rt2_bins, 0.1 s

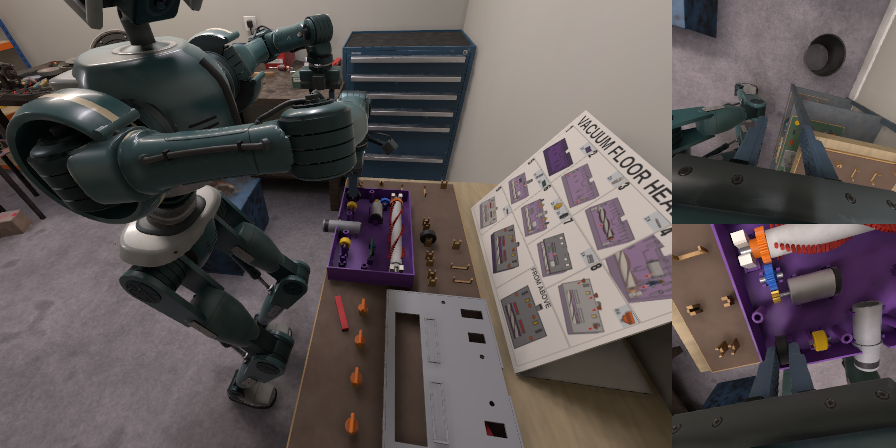R 373 98 65, 0 0 -100, -2 -100 0, 13. L 260 346 165, 0 1 -100, 100 0 0, 40. Base. Camera 430 -528 507, -13 74 -66, 99 14 -4

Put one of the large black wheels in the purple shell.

0 128 128 126 128 128 128 234 128 128 128 128 128 128 163 128 128 128
